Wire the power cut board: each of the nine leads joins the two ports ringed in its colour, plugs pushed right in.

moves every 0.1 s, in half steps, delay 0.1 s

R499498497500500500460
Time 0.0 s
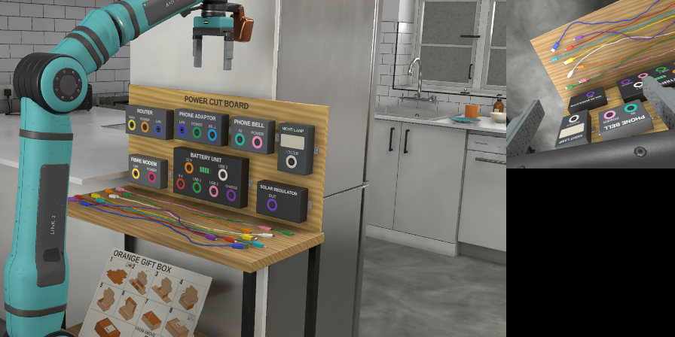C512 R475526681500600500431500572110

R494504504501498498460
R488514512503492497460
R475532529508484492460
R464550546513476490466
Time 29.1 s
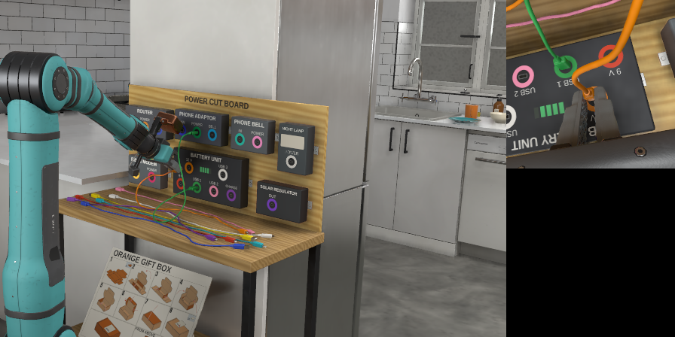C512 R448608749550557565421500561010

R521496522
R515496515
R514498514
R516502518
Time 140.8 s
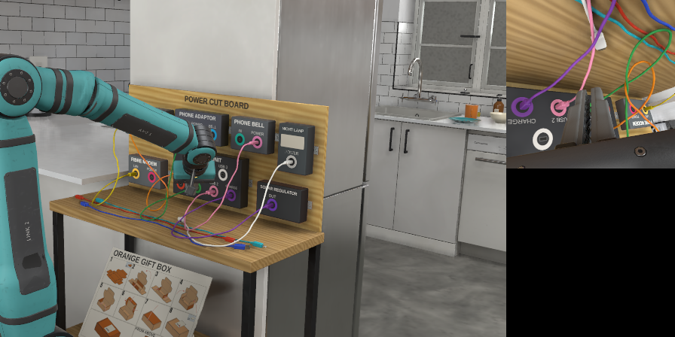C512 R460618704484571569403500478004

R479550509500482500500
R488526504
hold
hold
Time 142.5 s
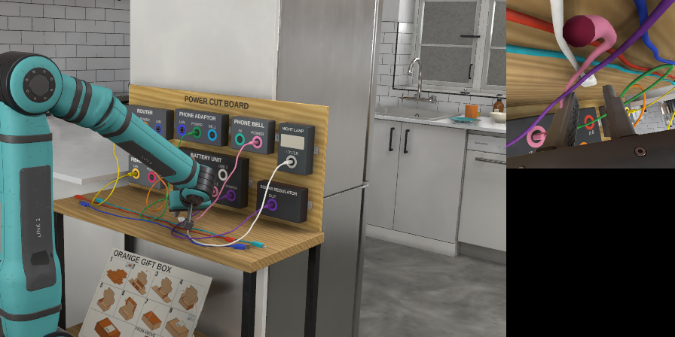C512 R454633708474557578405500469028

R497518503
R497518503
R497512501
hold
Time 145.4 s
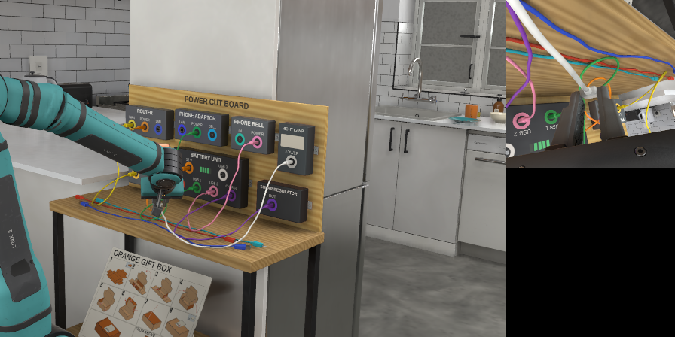C512 R439622695484561577402500479016

R474464444500512500500
R466452425498518499500
R464442414498522499500
R468434415500528500500
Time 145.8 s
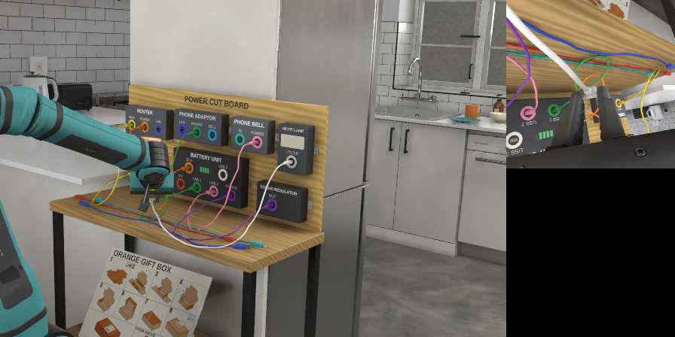C512 R435616685490562578401500488016

R494434448500534500500
R524436490500540500500
R553444539500542500500
R572452571501540498500
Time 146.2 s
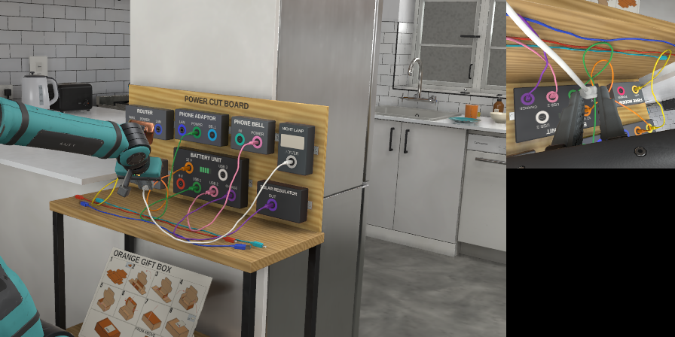C512 R436603678510562578401500513016

R580466590501540498500
R582476595503538499500
R581490597503536499500
R579502596503534497500
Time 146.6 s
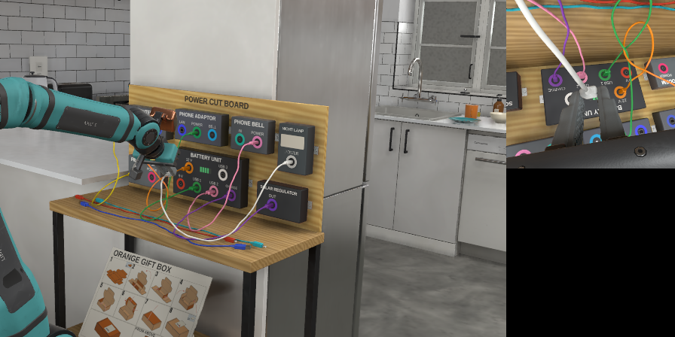C512 R451598695529562573407500537016

R577518597503532497500
R571528595506530496500
R565536588506526496500
R558536578506524496500
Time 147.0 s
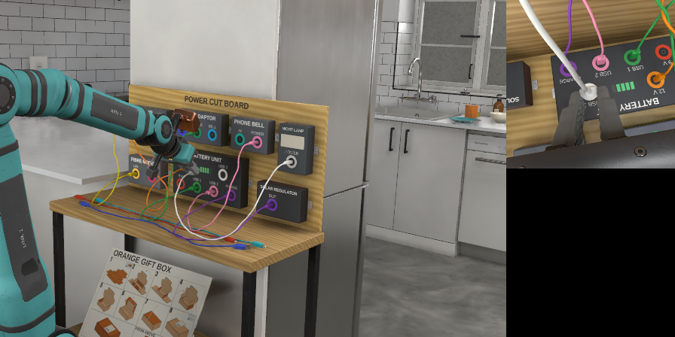C512 R465603713543559568416500554016

R546532562503518497500
R532522544503512499500
R517510522
hold
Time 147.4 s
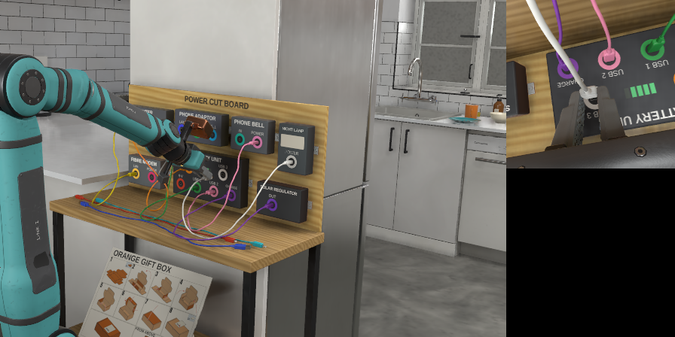C512 R472608722550558565421500561016

R503498499501502498500
hold
hold
R499498497
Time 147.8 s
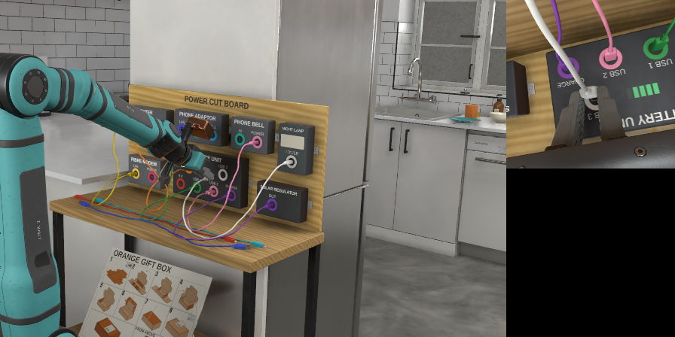C512 R472608722551557565421501561016

R500498500
R507498509
R517498522501500503500
R527496533
R532496537
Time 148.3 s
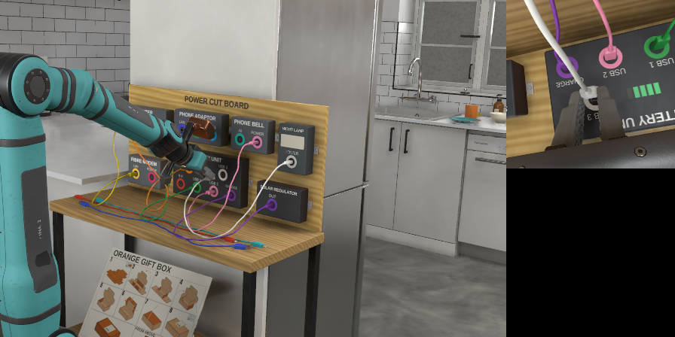C512 R474608725550558565421500561016

R526496532
R518496525
R515498517
R514498514
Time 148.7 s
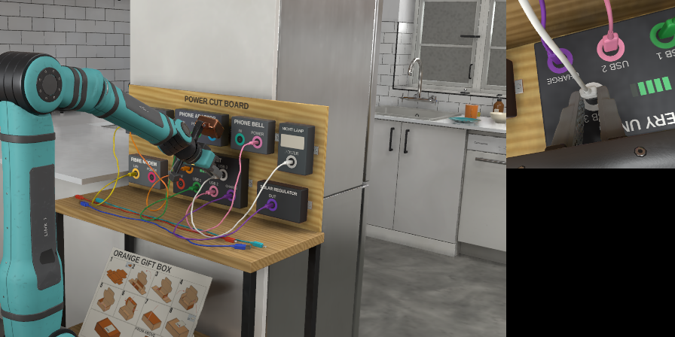C512 R479607731550557565421499561016

R515502517
R514504519
R512506514
hold
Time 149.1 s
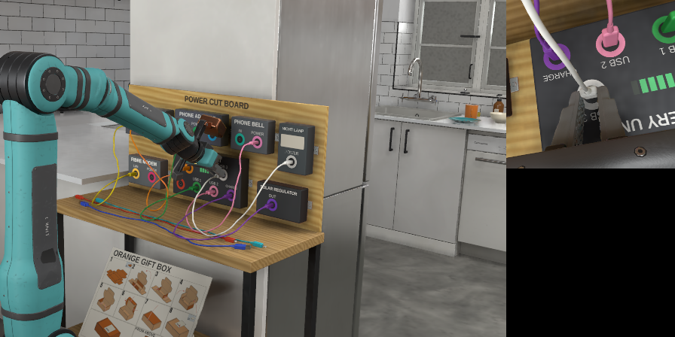C512 R480607732550558564421499562016

hold
R505502504
R499500497501498498514
hold
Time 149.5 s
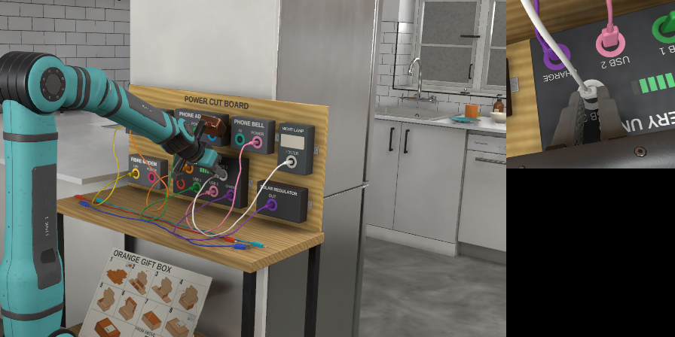C512 R480607732550558565421499561025

hold
R496494494
R494492493
R490486487
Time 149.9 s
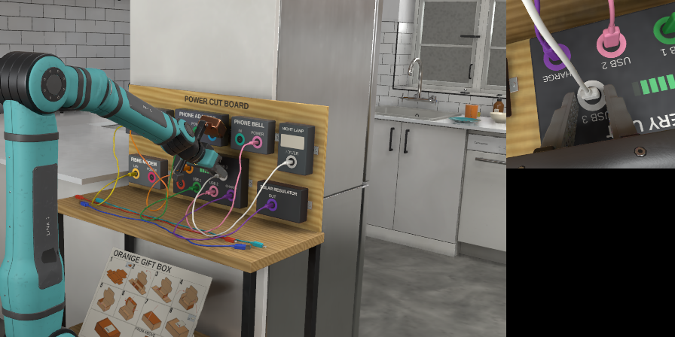C512 R480608732550557565421500561030

R484478476500502500500
R474458454500506500500
R469442433499512502500
R478434417499522502500
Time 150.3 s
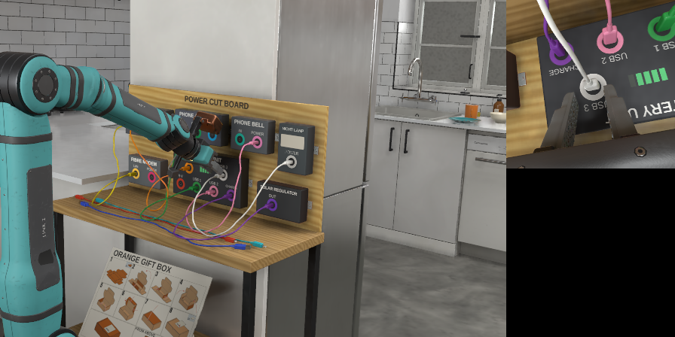C512 R476602725552558563423500564030

R493436408497532503500
R506442407497540503500
R514446410497544503500
R521452413497544503500
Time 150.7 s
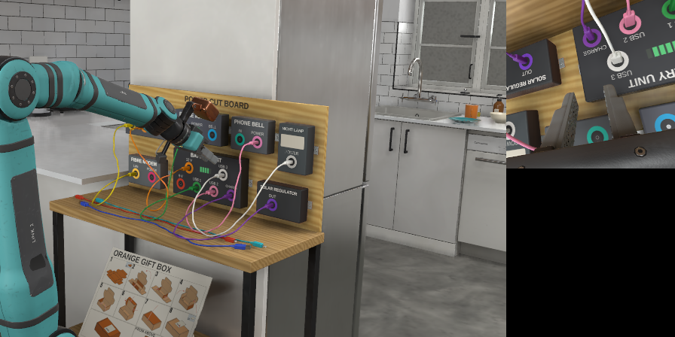C512 R476591709563560549439499579030

R526456418497544503477
R531462420497544503500
R536468424498544504500
R541472428499544502500
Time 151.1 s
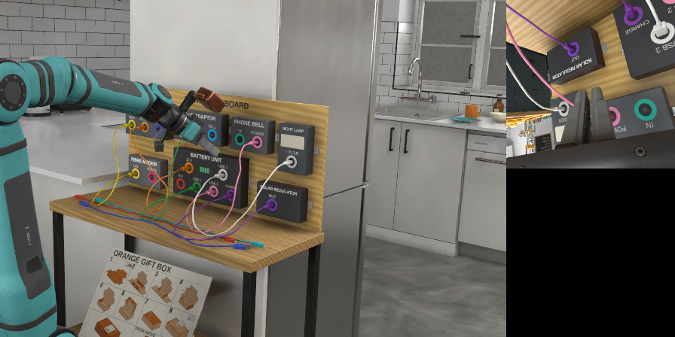C512 R481584694573562530463499593004

R546478430499544502500
R553484435497544501500
R558488440497544503500
R561498441497544503500
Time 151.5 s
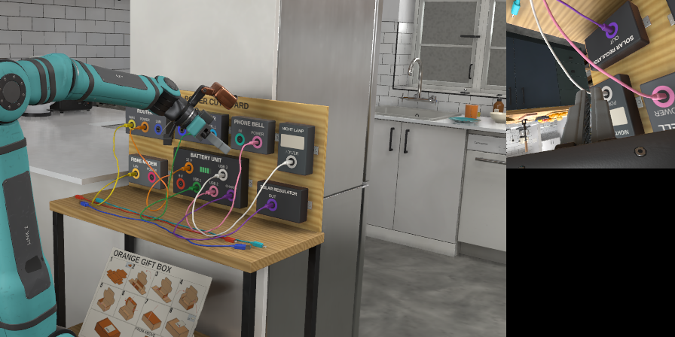C512 R490581682577563509489499599004

R560508438499544502500
R558524433499544502500
R553540429498544504500
R549562425500542506500
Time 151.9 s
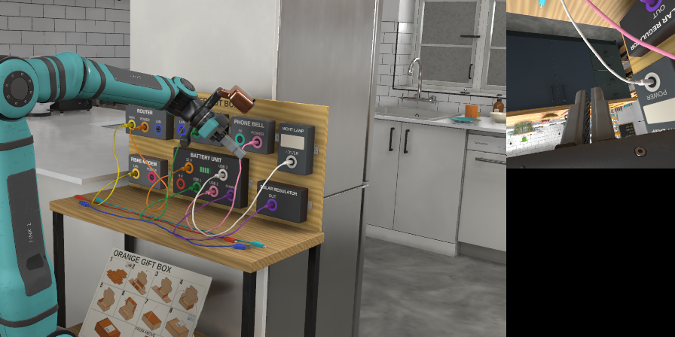C512 R499583672576564490513499599004

R540580424500540506500
R529592425500534504500
R521598429500530504500
R512604434502524505500
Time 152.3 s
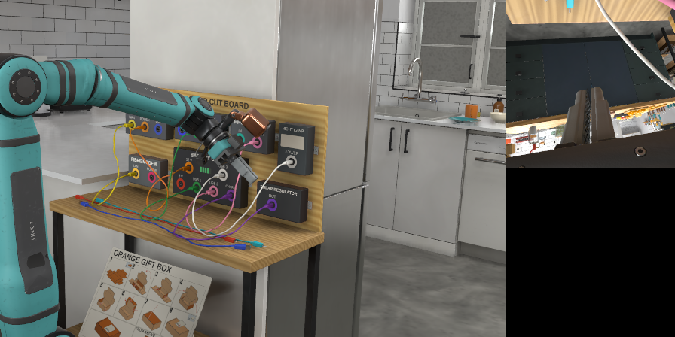C512 R507600657568567472538500592004

R506604438501520507500
R500606452501516507500
R499602471502514505500
R499582513503510503500
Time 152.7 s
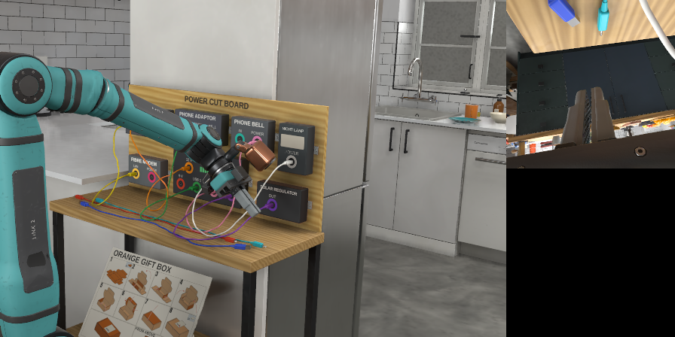C512 R508620648562570465549500587004

R499556545
R500532558
R497520549
R497510527
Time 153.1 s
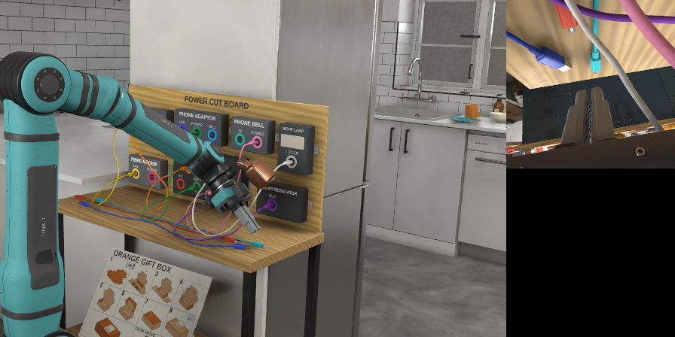C512 R508629656561571464551500586004

R497502512500500500500
hold
hold
R501498498
hold
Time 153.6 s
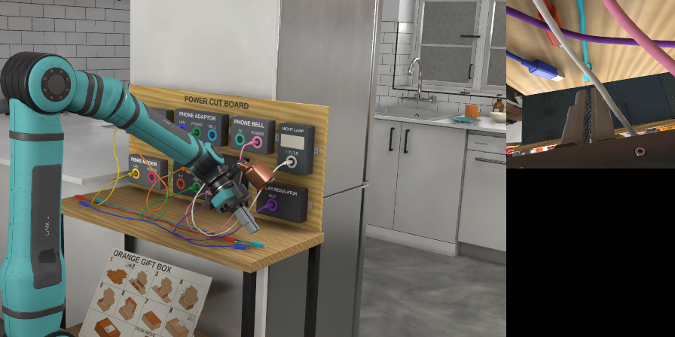C512 R508629658561571464551500586004

R503506497
R507512494
R509518493
R509516493500500500520
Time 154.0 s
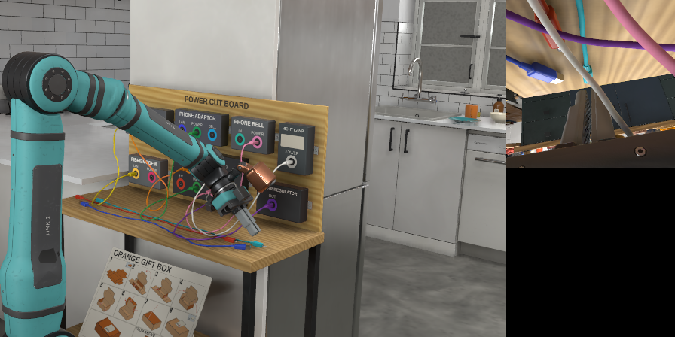C512 R509631657561571464551500586004

R504512495
hold
hold
hold
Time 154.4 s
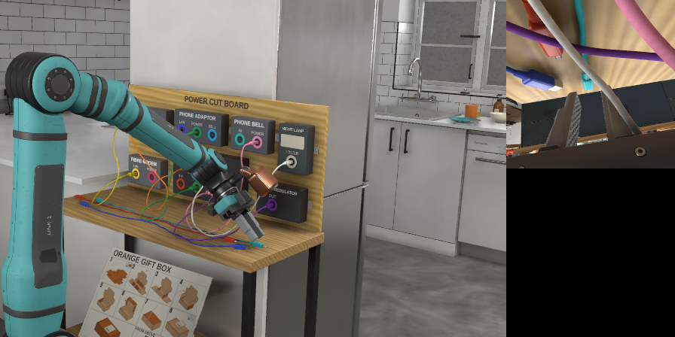C512 R510633657561571464551500586024

R501504498
R502512496
R503520497
R502520496
R501512498
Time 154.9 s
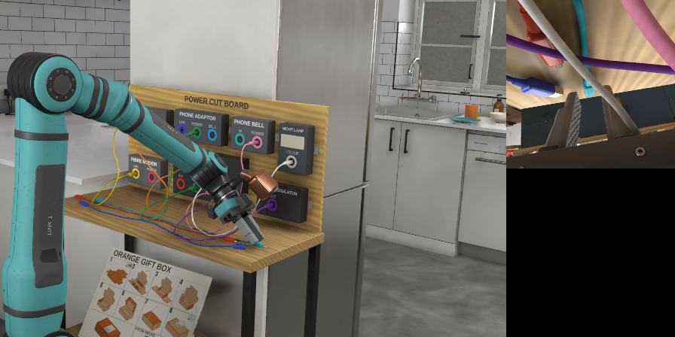C512 R510636657561571464551500586024

hold
hold
R501498498501500498476
hold
hold
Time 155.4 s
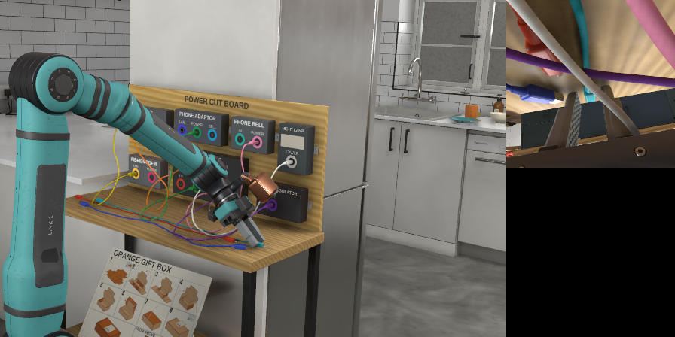C512 R511637657561571464551500586012

R498498499
hold
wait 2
R497484497
R494468493
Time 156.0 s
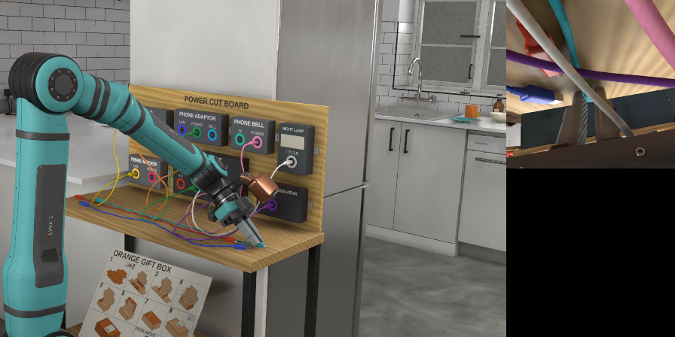C512 R510637657561571464551500586010

R490444478501500503500
R486430460502500505500
R488426441504500506500
R489434433
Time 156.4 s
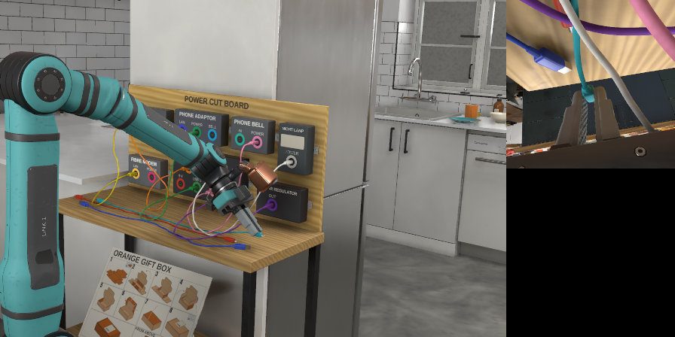C512 R508625651559573465551500586010

R492450440503500503500
R494468456
R497482475
R500492489499500502500
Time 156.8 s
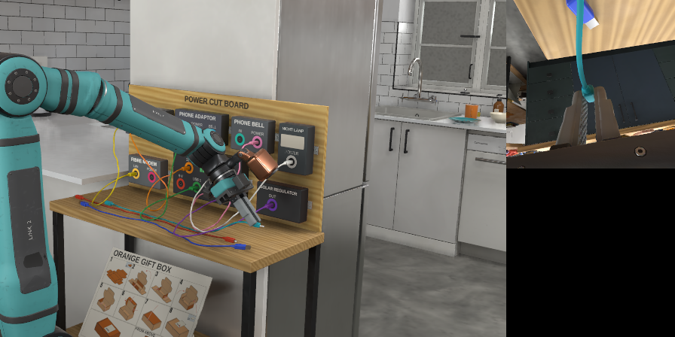C512 R508619642558574467550499586010

R499496497
hold
hold
hold
hold
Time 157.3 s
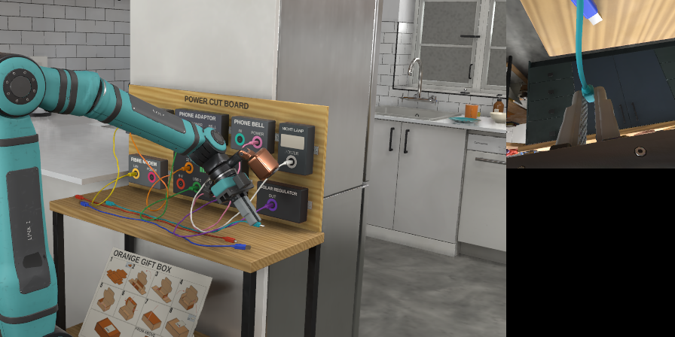C512 R508618642558574466550500586010

R500496485501498498500
R503492467501494498500
R510486435501490498500
R515480411500486500500
R517476392500482500500
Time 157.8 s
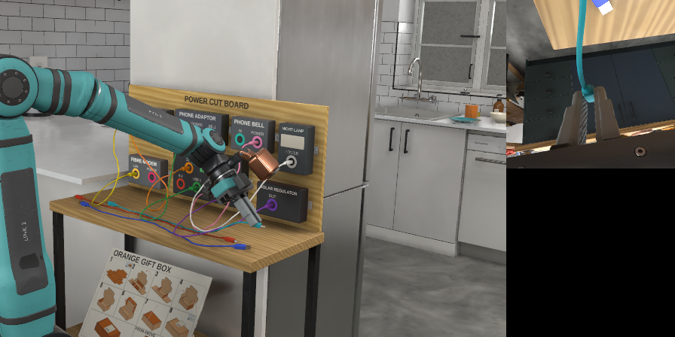C512 R509617634559574469547500588010

R517476386500480500500
R519474382499478497500
R519476382499478497500
R519474382499480497500
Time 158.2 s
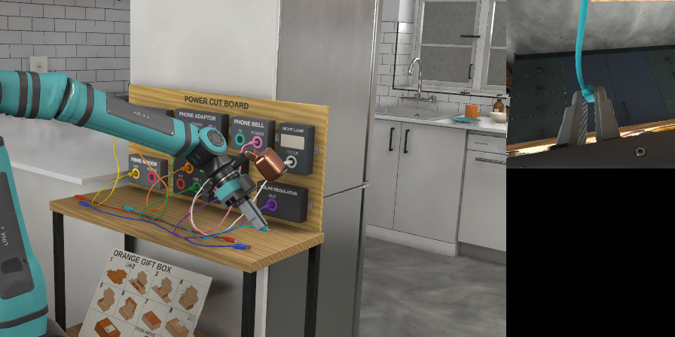C512 R512613613563574477535500594010

R519474382500480500500
R518474384500480500500
R517474386498480499500
R513472397499478497500
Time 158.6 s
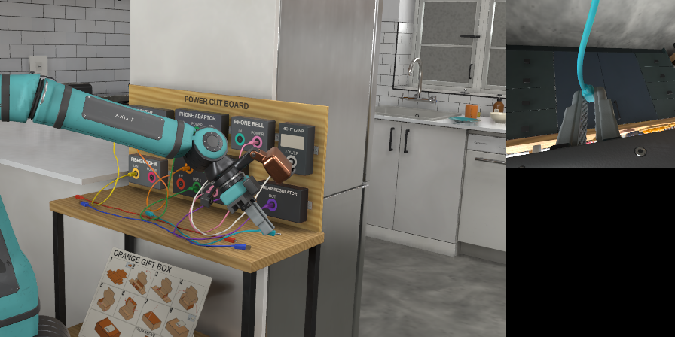C512 R516609592565575486522499598010

R505468411499476497500
R488462450498470499500
R473456493498468499500
R457456545500468500500
